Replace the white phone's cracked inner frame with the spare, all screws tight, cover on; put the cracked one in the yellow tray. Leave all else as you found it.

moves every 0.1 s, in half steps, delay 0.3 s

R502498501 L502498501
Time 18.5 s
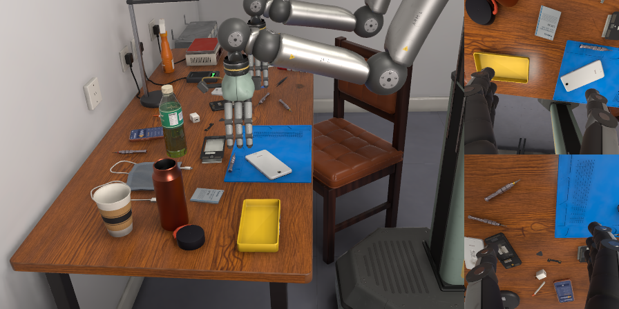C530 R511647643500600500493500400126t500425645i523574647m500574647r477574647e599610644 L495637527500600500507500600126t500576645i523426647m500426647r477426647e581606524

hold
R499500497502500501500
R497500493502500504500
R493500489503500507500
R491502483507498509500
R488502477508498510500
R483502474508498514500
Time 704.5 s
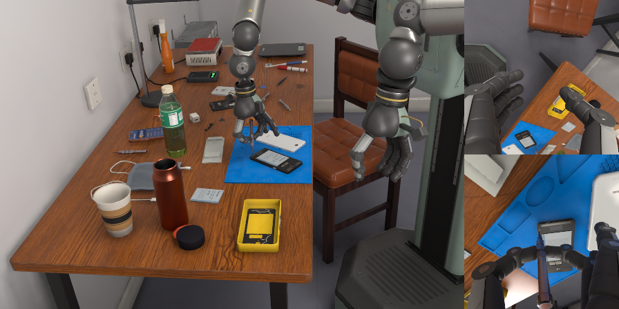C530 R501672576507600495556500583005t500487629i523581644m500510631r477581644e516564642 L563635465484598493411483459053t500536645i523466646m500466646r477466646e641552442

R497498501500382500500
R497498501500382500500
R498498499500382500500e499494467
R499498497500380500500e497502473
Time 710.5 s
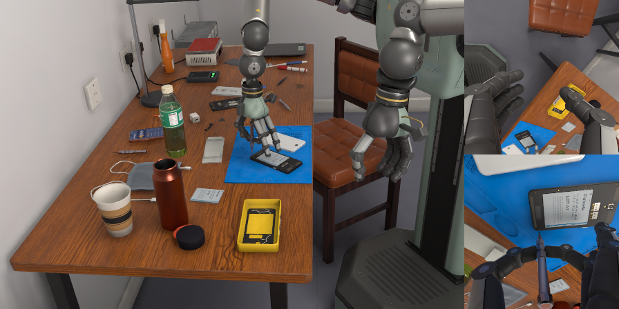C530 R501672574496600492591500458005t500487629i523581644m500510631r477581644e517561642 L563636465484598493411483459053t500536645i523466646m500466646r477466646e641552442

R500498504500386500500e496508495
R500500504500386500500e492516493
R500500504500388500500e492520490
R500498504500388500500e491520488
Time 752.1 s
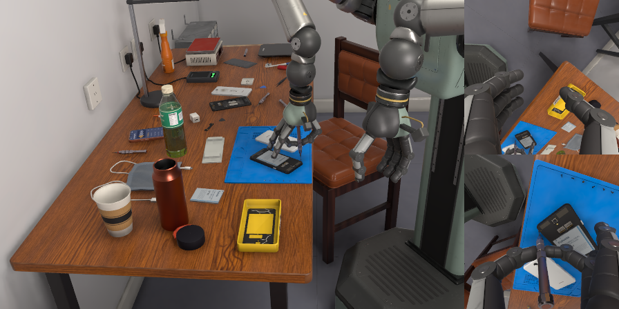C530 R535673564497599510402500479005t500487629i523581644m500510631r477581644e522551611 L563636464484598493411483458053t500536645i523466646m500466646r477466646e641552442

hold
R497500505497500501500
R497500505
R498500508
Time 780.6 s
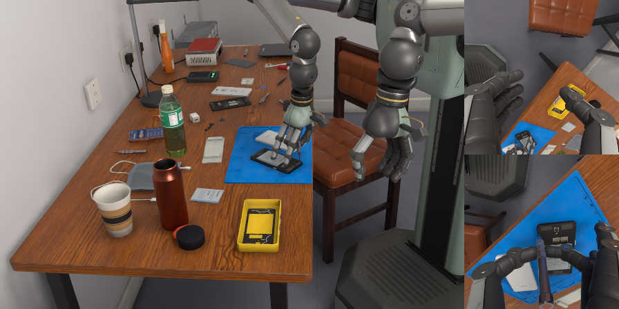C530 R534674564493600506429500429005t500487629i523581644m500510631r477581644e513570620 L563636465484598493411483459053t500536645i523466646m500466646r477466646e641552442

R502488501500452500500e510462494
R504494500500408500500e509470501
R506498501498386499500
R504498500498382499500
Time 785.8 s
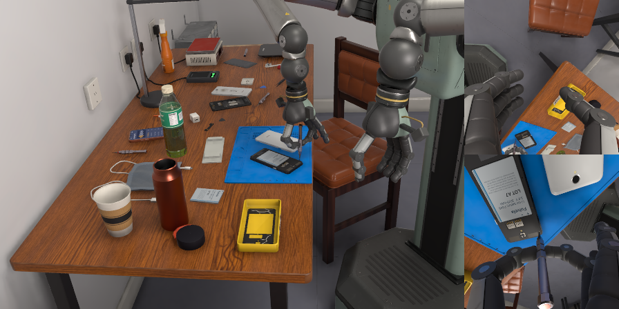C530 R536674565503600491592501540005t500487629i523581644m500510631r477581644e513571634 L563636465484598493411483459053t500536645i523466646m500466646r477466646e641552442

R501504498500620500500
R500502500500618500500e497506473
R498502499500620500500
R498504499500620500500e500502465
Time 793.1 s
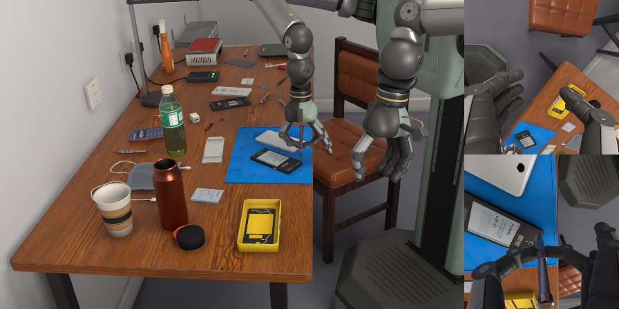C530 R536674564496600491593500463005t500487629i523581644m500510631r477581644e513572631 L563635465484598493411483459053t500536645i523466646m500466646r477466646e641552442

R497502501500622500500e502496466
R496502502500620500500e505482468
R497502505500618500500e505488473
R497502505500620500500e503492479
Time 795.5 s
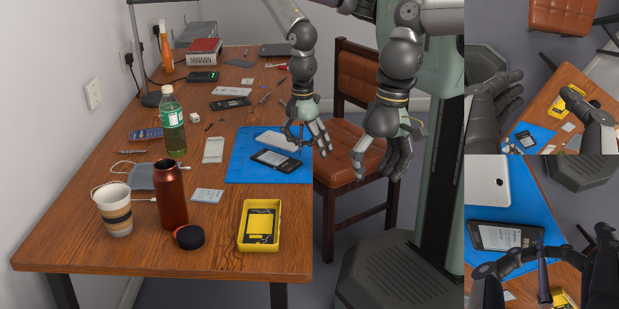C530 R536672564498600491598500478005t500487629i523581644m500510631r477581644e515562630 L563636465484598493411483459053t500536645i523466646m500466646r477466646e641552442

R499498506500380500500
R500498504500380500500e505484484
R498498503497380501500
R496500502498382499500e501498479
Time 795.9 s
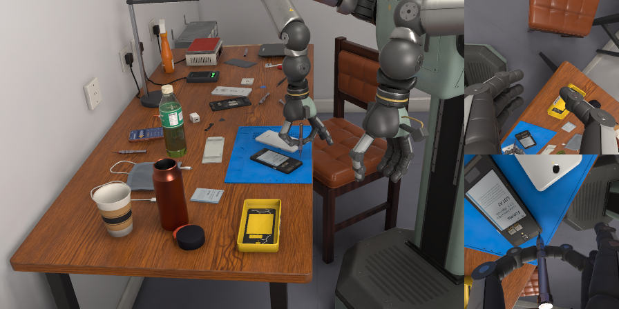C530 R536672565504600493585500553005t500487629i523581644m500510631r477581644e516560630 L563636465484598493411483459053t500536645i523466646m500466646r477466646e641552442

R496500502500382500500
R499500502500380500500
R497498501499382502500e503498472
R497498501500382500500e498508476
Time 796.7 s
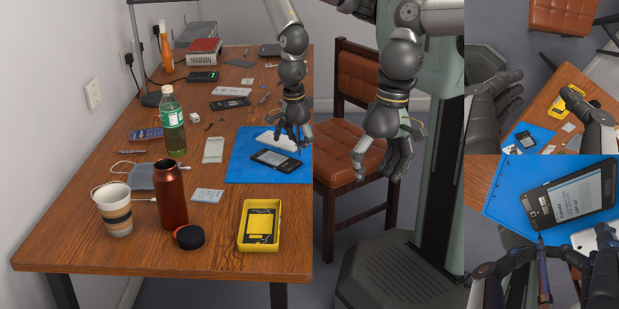C530 R535672566506600506430500571005t500487629i523581644m500510631r477581644e517557620 L563635464484598493411483459053t500536645i523466646m500466646r477466646e641552442

R501498498500390500500e515476474
R500500500498432499500
R501500503498476499500
hold
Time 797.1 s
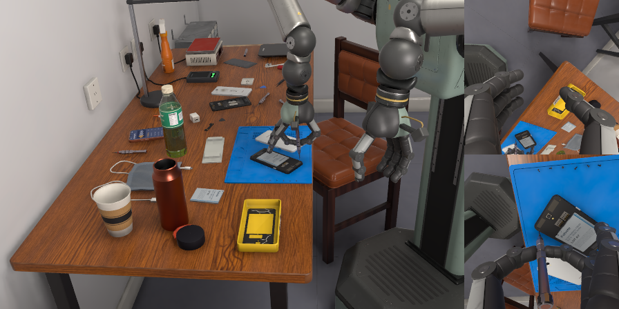C530 R534672565499600509400499491005t500487629i523581644m500510631r477581644e521552613 L563636464484598493411483458053t500536645i523466646m500466646r477466646e641552442

R501498503
R502500501
R501508503
R501516503502500501500
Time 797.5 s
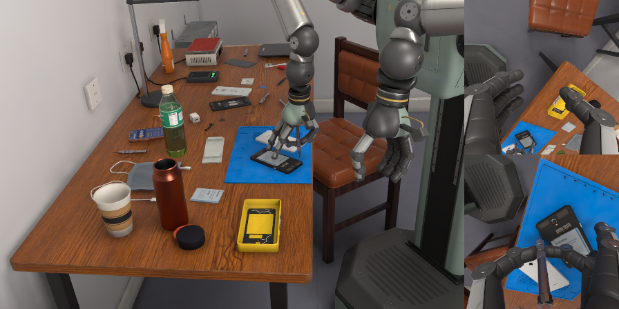C530 R534673565497600508404500471005t500487629i523581644m500510631r477581644e521551613 L563636465484598493411483459053t500536645i523466646m500466646r477466646e641552442

hold
R501504503500508500500
R501504505500550500500
R500504507500594500500e487522518
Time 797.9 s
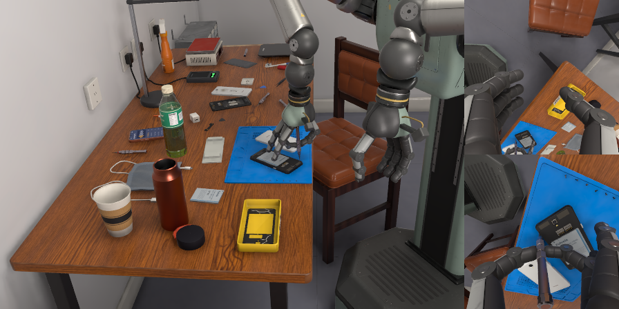C530 R534674565497600509404500471005t500487629i523581644m500510631r477581644e521552612 L563635464484598493411483459053t500536645i523466646m500466646r477466646e641552442

R500504507500614500500
R503504507500618500500
R505504508500622500500e484530535
R505504508500620500500e486528536
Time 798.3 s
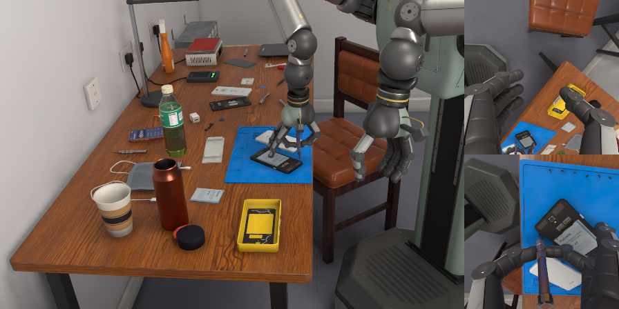C530 R534674565501600509401500516005t500487629i523581644m500510631r477581644e519556616 L563636464484598493411483458053t500536645i523466646m500466646r477466646e641552442

R506504506500620500500e486530538
R507506504500620500500e488528540
R505504503500622500500e491530534
R505504503500620500500
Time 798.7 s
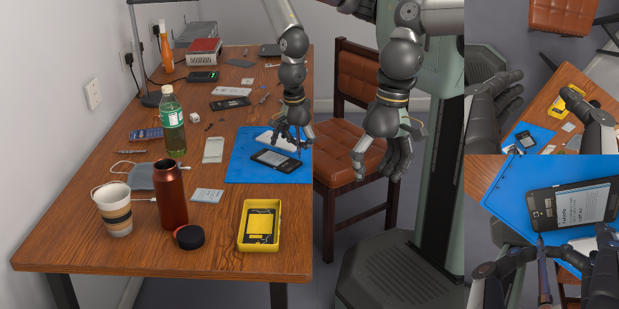C530 R535674566508600503461500592005t500487629i523581644m500510630r477581644e516561624 L563636464484598493411483459053t500536645i523466646m500466646r477466646e641552442

R506504501500620500500
R506504501500620500500e496522519
R504506500500620500500
R505504499500620500500e496518502
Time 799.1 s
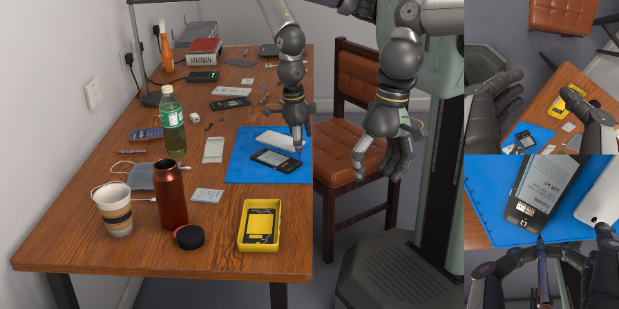C530 R536674565507600495547501588005t500487629i523581644m500510631r477581644e514567632 L563635465484598493411483459053t500536645i523466646m500466646r477466646e641552442

R505504499501620498500
R503506499501620498500e495510492
R501504498500620500500
R501504498500620500500
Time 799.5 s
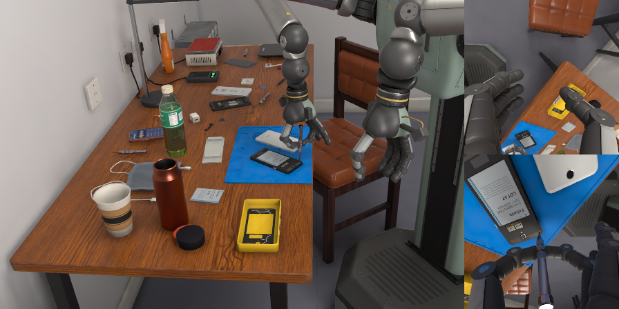C530 R536674565502600491596501530005t500487629i523581644m500510631r477581644e513570633 L563635465484598493411483459053t500536645i523466646m500466646r477466646e641552442

R500506500500622500500e497510470
R500504500500622500500
R498504499500620500500
R497504501500620500500e497510473
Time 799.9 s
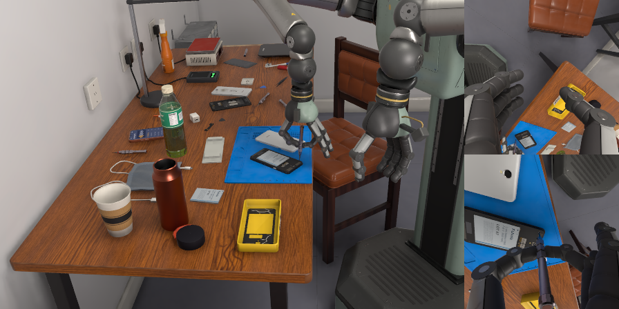C530 R536674564493600493576501435005t500487629i523581644m500510631r477581644e513571629 L563635465484598493411483459053t500536645i523466646m500466646r477466646e641552442

R498504503500620500500e504488470
R498504503500620500500e506484471
R498504503500620500500
R497504505500612500500e498510492
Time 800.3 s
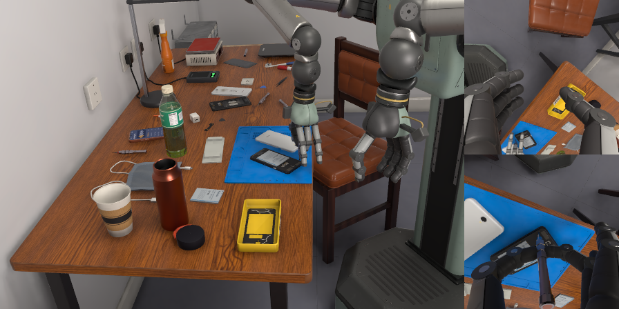C530 R535674564491600500498500400005t500487629i523581644m500510631r477581644e513570622 L563636465484598493411483459053t500536645i523466646m500466646r477466646e641552442

R500504504500572500500
hold
hold
hold
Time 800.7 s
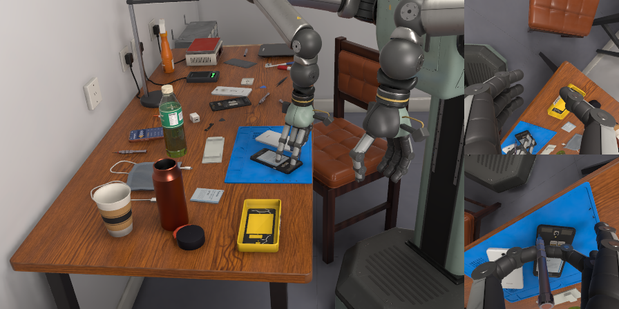C530 R534674564493600506431500428005t500487629i523581644m500510631r477581644e513570620 L563636464484598493411483458053t500536645i523466646m500466646r477466646e641552442

R501496503
R501488503500494500500e505474499
R501488503498454499500e512458500
R503492499498410499500
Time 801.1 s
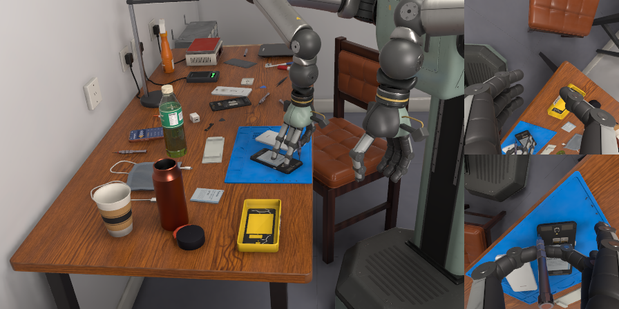C530 R534674564493600507430500429005t500487629i523581644m500510631r477581644e513570620 L563636464484598493411483459053t500536645i523466646m500466646r477466646e641552442

R504496500500390500500
R504498500500388500500
R505500503500386500500
R505500503498386499500
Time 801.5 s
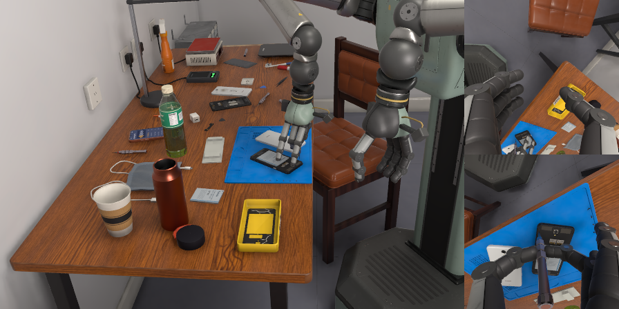C530 R535672564491600503467500405005t500487629i523581644m500510631r477581644e515564620 L563636464484598493411483458053t500536645i523466646m500466646r477466646e641552442

R504498505498386499500
R504498505500388500500
R504498505500386500500e501492526
R502498504500386500500
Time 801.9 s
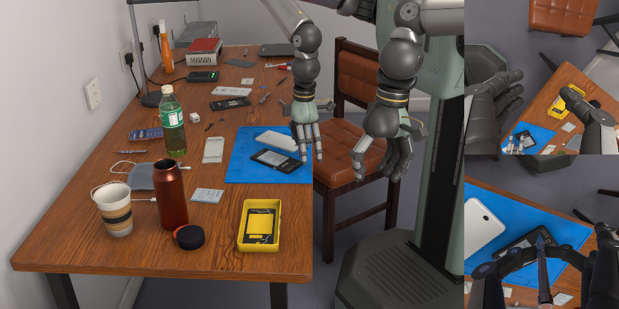C530 R535672564492600495550500413005t500487629i523581644m500510631r477581644e515564626 L563636464484598493411483459053t500536645i523466646m500466646r477466646e641552442

R501498505498386499500
R501500505498386499500e503494514
R500500504499386502500
R500498504499386502500
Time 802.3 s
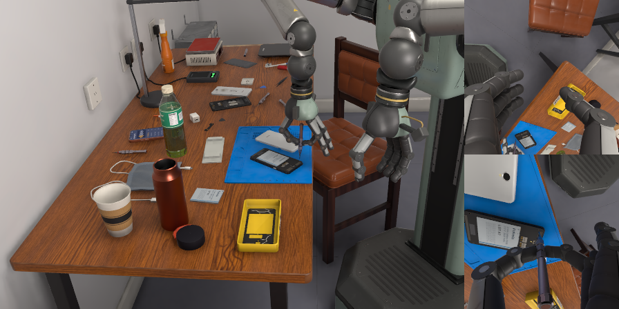C530 R536672564498600491598500480005t500487629i523581644m500510631r477581644e515563631 L563635464484598493411483459053t500536645i523466646m500466646r477466646e641552442

R500498504500386500500e503486490
R498498503500386500500
R498500503500386500500
R498500503500386500500
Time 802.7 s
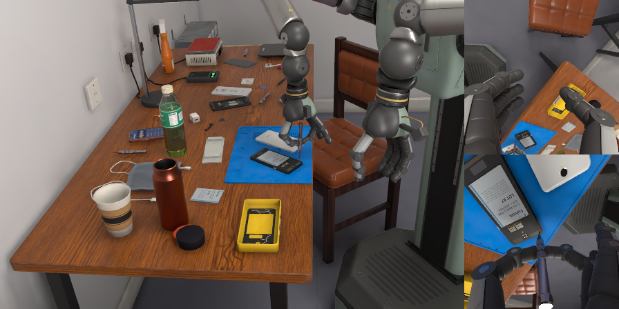C530 R536672565506600493572500569005t500487629i523581644m500510631r477581644e516561631 L563635465484598493411483459053t500536645i523466646m500466646r477466646e641552442

R498498503500386500500
R497498501500394500500e502496473
R499498502500434500500
R501500503500476500500
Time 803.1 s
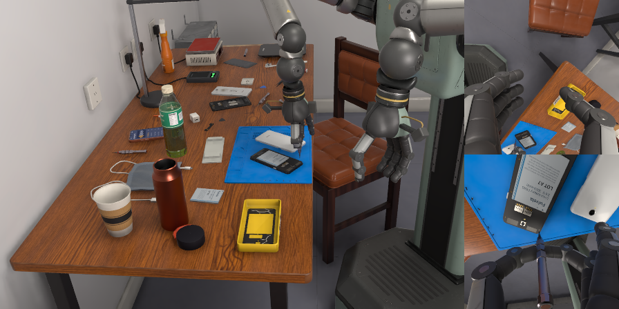C530 R535672566509600500506500600005t500487629i523581644m500510631r477581644e517558626 L563636465484598493411483459053t500536645i523466646m500466646r477466646e641552442

hold
R502498501498500499500
R502498501
hold
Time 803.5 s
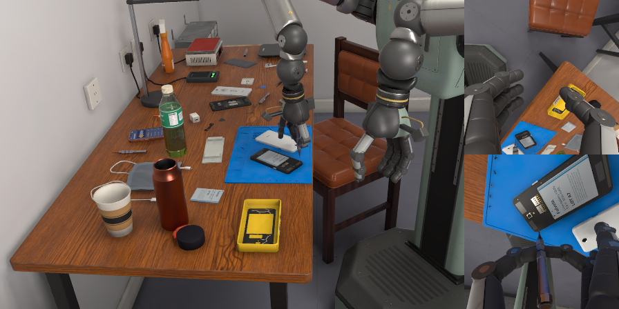C530 R535672566508600503466500594005t500487629i523581644m500510631r477581644e517558624 L563636465484598493411483459053t500536645i523466646m500466646r477466646e641552442

R501500503
R502508504
R503516502t500522483m500467469
R502512501
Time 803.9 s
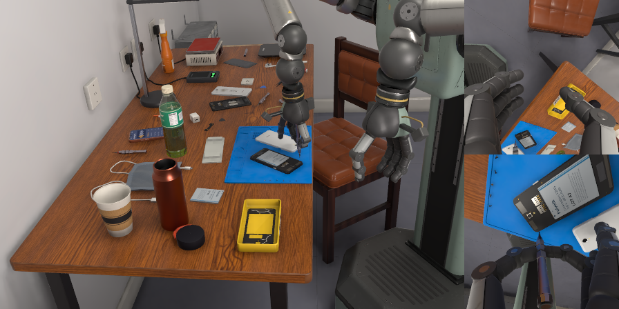C530 R535672566508600503466500594005t500487629i523581644m500510631r477581644e517558624 L563636465484598493411483459053t500536645i523466646m500466646r477466646e641552442

R501504503499506502500
R501504503499542502500
R503504502500582500500
R503504502500602500500e492524525
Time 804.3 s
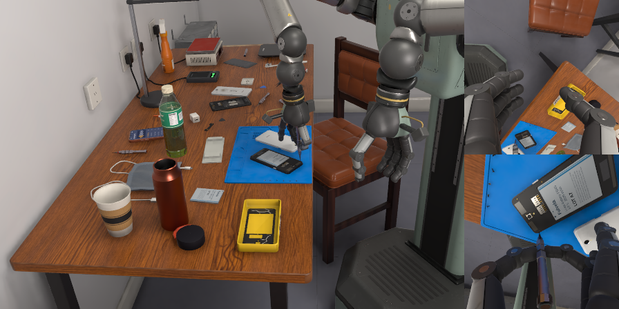C530 R535674566508600502468500595005t500487629i523581644m500510631r477581644e516559624 L563635465484598493411483459053t500536645i523466646m500466646r477466646e641552442

R503504502500606500500
R504504500500606500500
R504504500500604500500e496518514
R504504500500604500500
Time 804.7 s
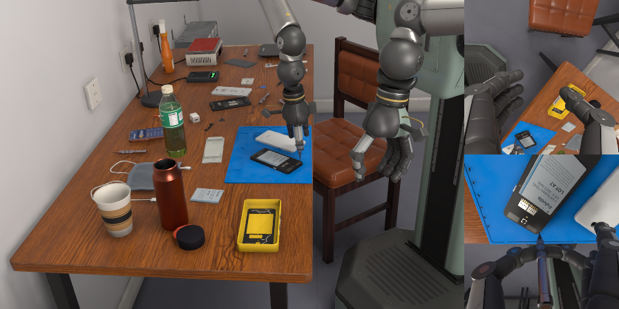C530 R536674566508600496535501594005t500487629i523581644m500510631r477581644e515563630 L563636465484598493411483459053t500536645i523466646m500466646r477466646e641552442

R504504500500606500500
R503504499501606498500e496514500
R501504498501600498500
R502504501500562500500
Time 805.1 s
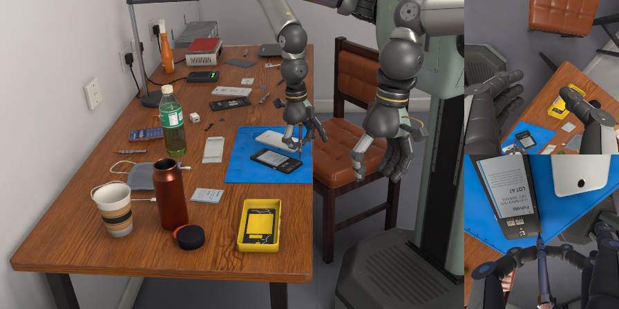C530 R536674565504600492586501552005t500487629i523581644m500510631r477581644e514567633 L563636465484598493411483458053t500536645i523466646m500466646r477466646e641552442

R501504503500524500500
R501504503
hold
hold
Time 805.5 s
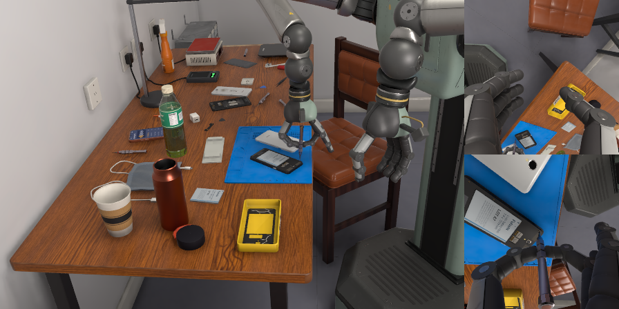C530 R536674564499600490600500497005t500487629i523581644m500510631r477581644e514568632 L563636464484598493411483459053t500536645i523466646m500466646r477466646e641552442

R501494503
R501486503
hold
R502494501
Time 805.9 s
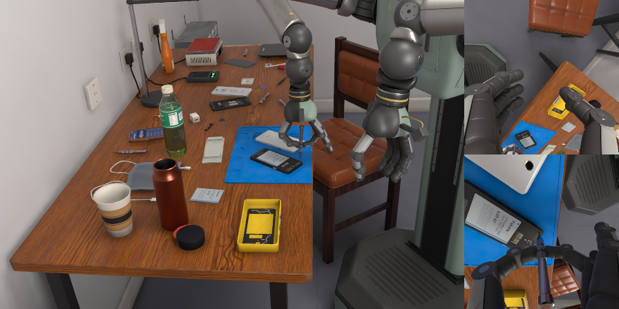C530 R536674565500600491600500496005t500487629i523581644m500510631r477581644e514568633 L563636465484598493411483459053t500536645i523466646m500466646r477466646e641552442

hold
hold
hold
R499498502500492500500
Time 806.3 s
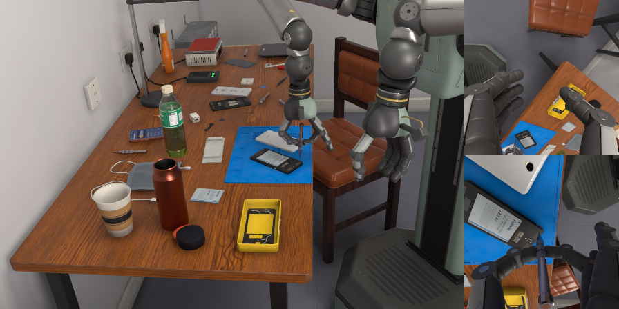C530 R536672565500600491600500496005t500487629i523581644m500510631r477581644e514567633 L563635465484598493411483459053t500536645i523466646m500466646r477466646e641552442

R500498504500452500500
R500500504500408500500e503490499
R500500504500388500500
R499498506499384502500
R499498506500384500500e504484486
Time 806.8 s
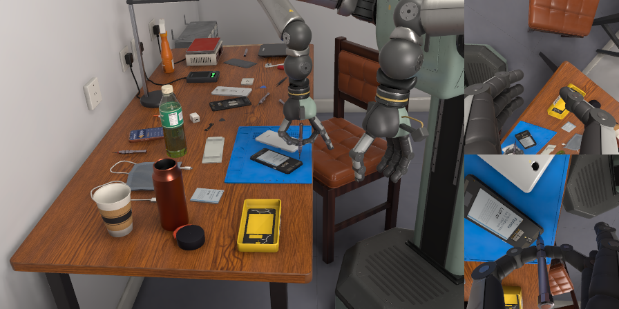C530 R536672565502600491598500521005t500487629i523581644m500510631r477581644e514566633 L563636465484598493411483459053t500536645i523466646m500466646r477466646e641552442

R498498503500384500500
R497498501500384500500e506478471
R499500502500384500500
R497498501498384499500e510476464
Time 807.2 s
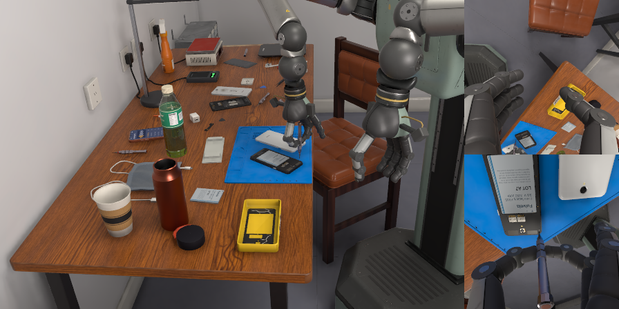C530 R535672566508600497538500593005t500487629i523581644m500510631r477581644e515562630 L563636465484598493411483459053t500536645i523466646m500466646r477466646e641552442

R497498501498386499500
R497498501500384500500
R498500499500384500500e504498470
R498498499500384500500
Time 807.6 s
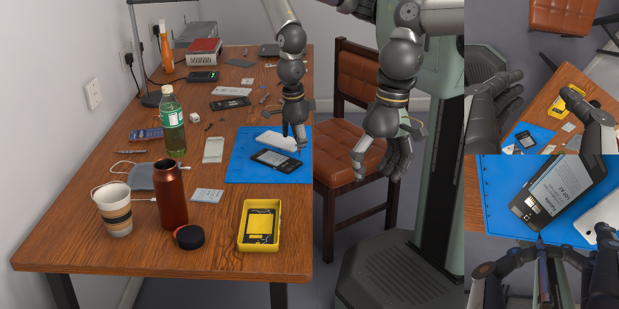C530 R535672566508600504454500589005t500487629i523581644m500510631r477581644e517557623 L563635464484598493411483459053t500536645i523466646m500466646r477466646e641552442

R498498499500384500500
R499498497500384500500
R501500498500392500500
R502500501500434500500
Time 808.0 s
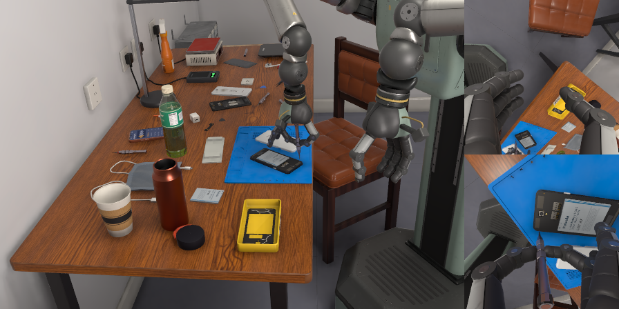C530 R534672565502600509403500522005t500487629i523581644m500510631r477581644e519555616 L563636464484598493411483459053t500536645i523466646m500466646r477466646e641552442

R501498503498478499500
R501498503498496499500
hold
R502500501
